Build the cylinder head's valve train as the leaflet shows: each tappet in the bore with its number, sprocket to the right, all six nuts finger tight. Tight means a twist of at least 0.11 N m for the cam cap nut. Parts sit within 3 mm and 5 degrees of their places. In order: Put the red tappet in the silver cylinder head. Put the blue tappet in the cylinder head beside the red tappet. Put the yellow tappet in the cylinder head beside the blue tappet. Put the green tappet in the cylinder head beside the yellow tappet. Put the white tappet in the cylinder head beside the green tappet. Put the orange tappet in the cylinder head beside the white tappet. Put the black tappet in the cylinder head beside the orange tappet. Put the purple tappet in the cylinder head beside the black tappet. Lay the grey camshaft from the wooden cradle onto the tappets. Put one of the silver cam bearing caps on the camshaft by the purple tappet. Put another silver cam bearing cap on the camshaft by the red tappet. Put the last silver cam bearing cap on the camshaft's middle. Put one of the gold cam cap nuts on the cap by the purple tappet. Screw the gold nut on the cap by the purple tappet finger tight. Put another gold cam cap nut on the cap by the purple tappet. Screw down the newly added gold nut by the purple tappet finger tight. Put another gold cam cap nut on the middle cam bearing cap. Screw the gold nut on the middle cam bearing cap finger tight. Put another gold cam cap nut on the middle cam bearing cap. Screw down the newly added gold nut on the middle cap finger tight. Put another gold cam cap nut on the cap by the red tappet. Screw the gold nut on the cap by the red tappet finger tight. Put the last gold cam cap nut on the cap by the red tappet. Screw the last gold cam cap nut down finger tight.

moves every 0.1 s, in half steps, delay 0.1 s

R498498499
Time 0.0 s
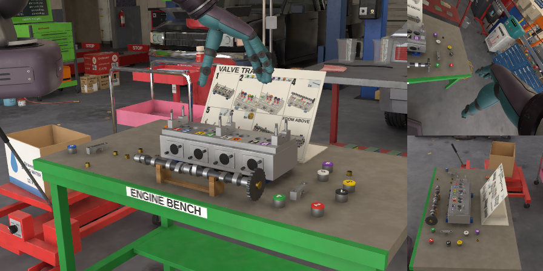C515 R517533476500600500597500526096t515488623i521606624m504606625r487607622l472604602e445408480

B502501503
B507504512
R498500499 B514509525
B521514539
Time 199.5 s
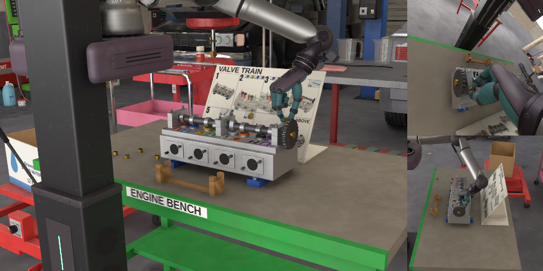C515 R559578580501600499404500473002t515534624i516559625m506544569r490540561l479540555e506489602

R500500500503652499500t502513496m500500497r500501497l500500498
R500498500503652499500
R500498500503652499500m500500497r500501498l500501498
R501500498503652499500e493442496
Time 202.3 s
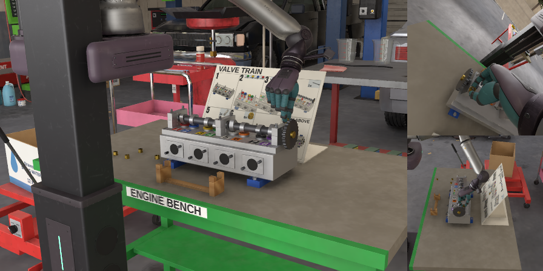C515 R559578581500600500444500417002t514534624i516559625m507545563r490543556l478541551e502472602

hold
Rm500499502l501500502
hold
R499500497500498500500t501503499i500497499m500500501l500500501
R499500497500494500500t500499500i500499500m500501499l500500499
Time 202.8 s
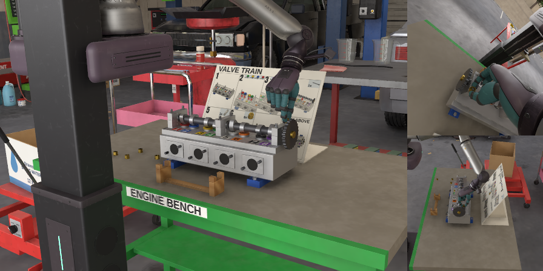C515 R559578581500600500444500417003t514534624i516560625m507544565r490542557l479541552e503472602

R499498497500484500500t500498500i500502500
R499496497500466500500t500496500i500504500
R499494497500440500500t501494500i500506500m500500502r500500502l500500501
R499494497500408500500i499505500m500499505l501498503
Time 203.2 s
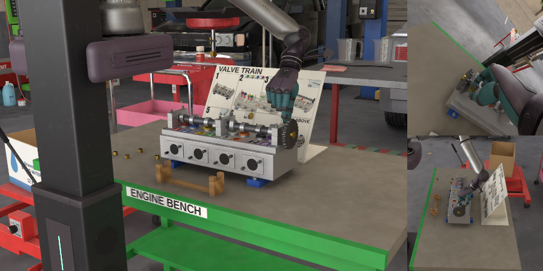C515 R559578580500600500454500411008t514531624i516562625m507545564r490542557l478541551e501472603

R498494499501380498500t501497500m500498507r500498506l501498505
R498496499501362498500r500499504l500499503
R498496499500354500500m499501503r500500504l500500502
R498498499498352499500m499500502r500500502l500500502
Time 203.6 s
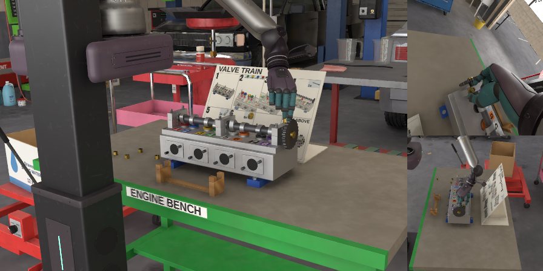C515 R559577580500600501518501402012t515527624i515565625m507543570r490541562l478539556e489465607

R501498498498352499500m500500502r500500502
R499500497501352498500m500500503r500500502
R499498497501352498500i499504501r500500502l500500502
R497500496501352498500i499503501m500500502e543484477
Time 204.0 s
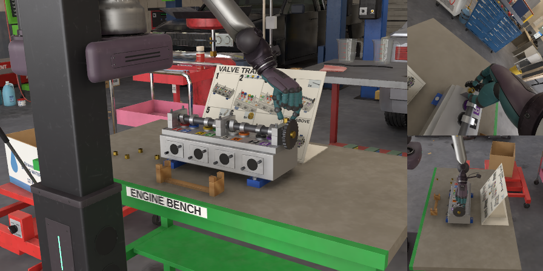C515 R559577580500600500586500449012t515527624i515565625m506544573r490541565l478539558e481457608

R498498499500352500500r500499501e562502475
R496500500502352501500i500499500l501500501
R496500498502352501500
R495502497504352502500e598536459
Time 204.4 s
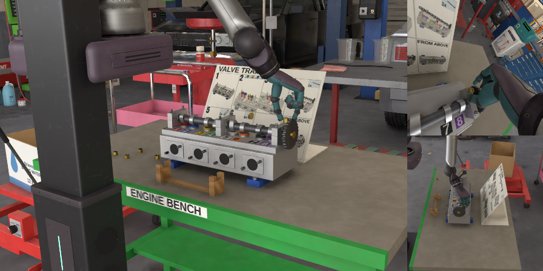C515 R559577581500600499595500530013t515527624i515567626m506543574r490540566l479539559e490456604

R497500496504352502500
R498500495503352504500e587554460
R501498494501352503500
R501500494501352503500
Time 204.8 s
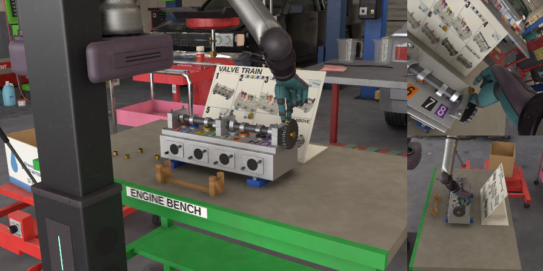C515 R559577581501600499540500592013t515527624i515567626m506543574r490540566l479539560e504462597

R501500494501352503500
R501500494501352503500e539568484
R501500494500352500500
R501500494500352500500
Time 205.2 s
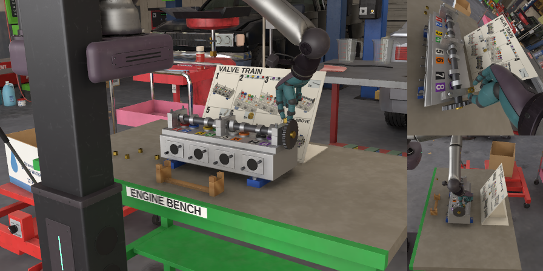C515 R559577581500600500458500591012t516528624i515567626m506543574r490540566l479539560e513472593

R502502496500352500500
R504504497499352502500
R504504497499352502500
R503506499498352499500
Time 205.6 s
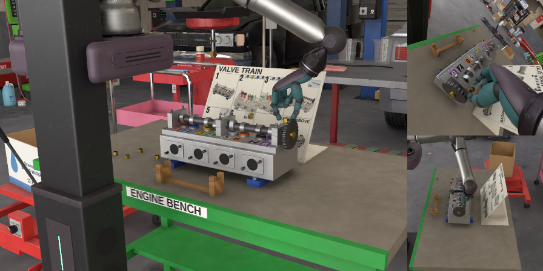C515 R559577580500600500404500529012t515528624i515567626m506543574r490540566l479539560e514481595

R503504499498352499500
R502502501498352499500
R500500500498354499500e399522568
R499500502500356500500
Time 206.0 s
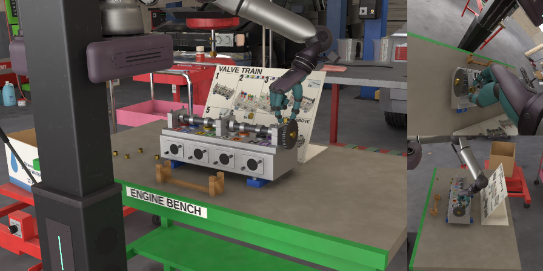C515 R559578580500600500415500448013t515527624i515567626m506543574r490540566l479539560e505487602

R500500500500368500500
R502500501498388499500
R503498499499418497500
hold
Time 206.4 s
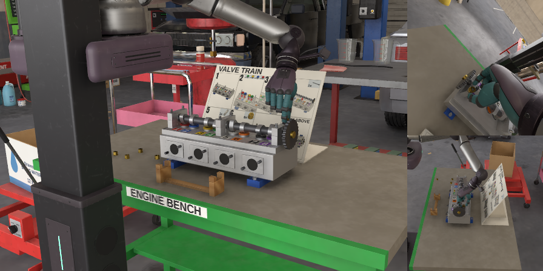C515 R559578580499600500470500405013t515527624i515567626m506543574r490540566l479539560e487488612

R503500499499480497500
R501500498
R501500498
hold
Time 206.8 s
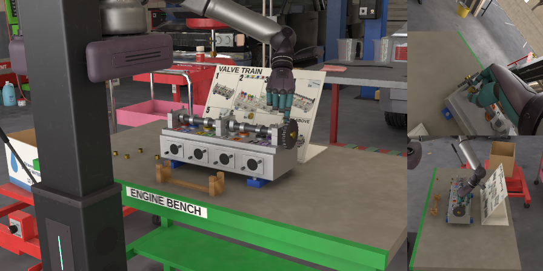C515 R559578581500600500484500401013t515527624i515567626m506543574r490540566l479539560e481487614

Rt500505500i501495500
R501500498500502500500
R501500498500504500500i500495500
R499500497500508500500t500504500i500495500
R499500497502512501500t500504500i500495500
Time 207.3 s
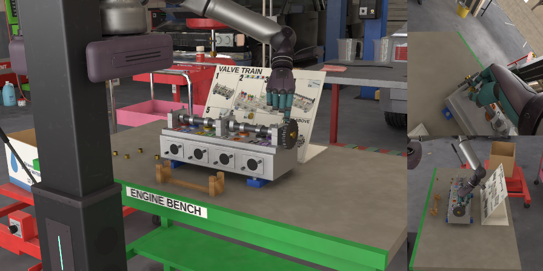C515 R559578581500600499483499401006t515532624i516562626m506543574r490540566l479539560e481488614

R499498497502520501500t500504500i501494500
R499498497500530500500t500502499i501496499
R501500498500544500500t500507498i501492497m500500498r500500498l500500499
R501500498500560500500t501513496i502487495m500500497r500500497l500500497
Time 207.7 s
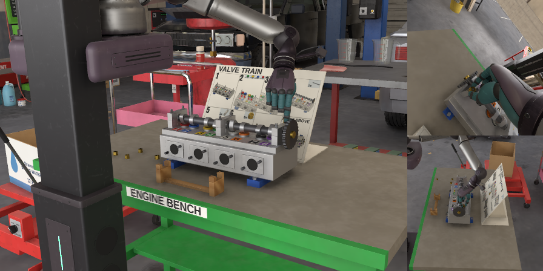C515 R559578581500600500473500404003t515533625i516559626m506543574r490540566l479539560e484488613

R501500498502586501500t502514495i502486494l501500497
R499498497502612501500t503515495i503485495m500500497r500500497
R499498497502634501500i502485495m500500497r500500497l501501498
R501498498500644500500m500500497l500500498
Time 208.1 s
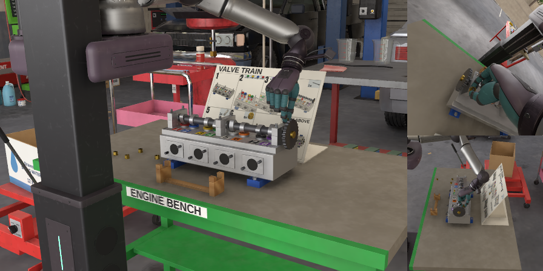C515 R559578580500600500435500424001t514535624i516558625m507544571r490540563l479539557e495489608

R501498498500650500500m500500497r500500497l500500498
R500498500502652501500m500500497r500500497l500500498
R500498500502652501500
R500498500503654499500m500500497r500501497l500501498
